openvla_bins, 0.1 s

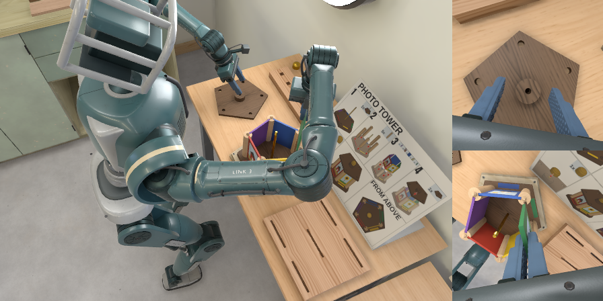R 222 -98 1009, 0 55 84, 97 20 -13, 4. L 52 -246 1336, 46 56 69, -19 82 -54, 59. Base. Camera 1052, -1 -56 -83

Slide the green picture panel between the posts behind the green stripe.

128 130 131 128 128 128 0 128 128 128 128 128 128 137 128 128 128
